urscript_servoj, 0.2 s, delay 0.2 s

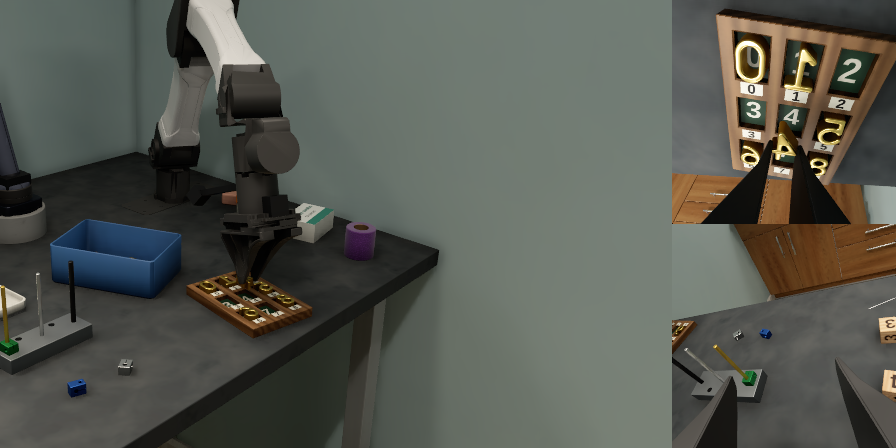R joints -64 -34 163 37 21 115, 277 -351 121, 87 34 -36, 28 -94 -19, 75. L joints 31 32 79 50 91 15, 441 65 48, 28 -14 -95, 28 96 -6, 18. Camera 1101 -745 553, -50 78 -37, 82 56 8
servoj([-1.1170, -0.5849, 2.8526, 0.6533, 0.3745, 2.0110]) # right
rq_move(0) # right
servoj([0.5372, 0.5618, 1.3868, 0.8725, 1.5947, 0.2548]) # left
rq_move(194) # left

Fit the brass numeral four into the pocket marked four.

servoj([0.5362, 0.5689, 1.3981, 0.8568, 1.5946, 0.2488]) # left
rq_move(228) # left
